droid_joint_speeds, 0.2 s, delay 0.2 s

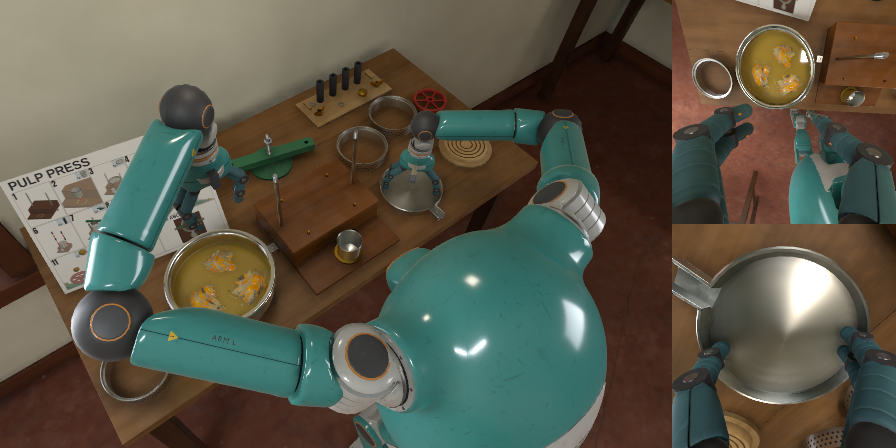R joints 54 68 -50 105 72 -82 7, 445 -306 19, 1 0 -100, 77 63 0, 123, tips 0 -70 146, 12 69 147, -12 69 147. L joints 115 77 -67 103 -67 105 -34, 438 243 379, 1 0 -100, 0 -100 0, 70, tips 0 44 146, 12 -42 146, -12 -43 146. Torso joints 453. Base. Camera -99 401 1104, 43 -35 -83, -61 -79 2

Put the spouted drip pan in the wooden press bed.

[0.00, 0.00, 0.00, 0.00, 0.00, 0.00, 0.00, 0.00, 0.000, -0.049, -0.015, 0.000, 0.044, -0.015, 0.000, 0.044, -0.015, 0.00, 0.00, 0.00, 0.00, 0.00, 0.00, 0.00, 0.44, 0.000, 0.000, 0.000, 0.000, 0.000, 0.000, 0.000, 0.000, 0.000, 0.000, 0.000, 0.000, 0.00]
